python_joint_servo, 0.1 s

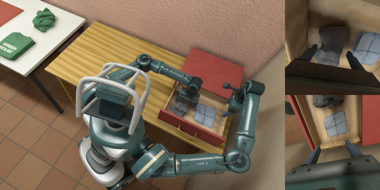R joints 112 41 -91 72 -74 107 -79, 524 -267 1022, -3 7 -100, 92 38 0, 80. L joints 94 -1 -89 70 95 -92 -85, 468 -81 866, -2 -2 -100, 39 -92 1, 95. Torso joints 264. Base. Camera -94 -246 1801, 36 35 -86, 76 -65 6
right.servo_j([1.956, 0.715, -1.583, 1.252, -1.289, 1.872, -1.373])
right.gripper.move(0.080)
left.servo_j([1.645, -0.026, -1.559, 1.223, 1.660, -1.597, -1.487])
left.gripper.move(0.095)
torso.move(0.264)
base.move(0.000, 0.000, 0.000)

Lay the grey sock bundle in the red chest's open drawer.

right.servo_j([1.958, 0.714, -1.583, 1.250, -1.288, 1.874, -1.374])
left.servo_j([1.714, -0.029, -1.497, 1.207, 1.704, -1.677, -1.489])
